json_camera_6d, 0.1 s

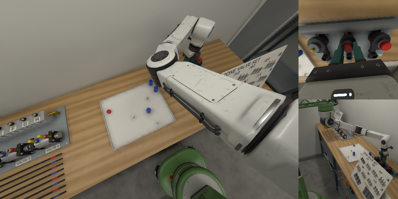R 252 -241 669, 0 37 93, 85 -48 19, 32. Base. Head -28 68. Camera 629, 0 -37 -93
{"arm": {"position": [0.252, -0.241, 0.669], "rotation": [-0.519, -0.794, 0.318, 0.855, -0.482, 0.194], "gripper": 0.032}, "base": [0.000, 0.000, 0.000], "head": [-0.489, 1.187]}

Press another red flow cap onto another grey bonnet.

{"arm": {"position": [0.251, -0.241, 0.668], "rotation": [-0.519, -0.794, 0.317, 0.855, -0.481, 0.195], "gripper": 0.039}, "base": [0.000, 0.000, 0.000], "head": [-0.490, 1.185]}
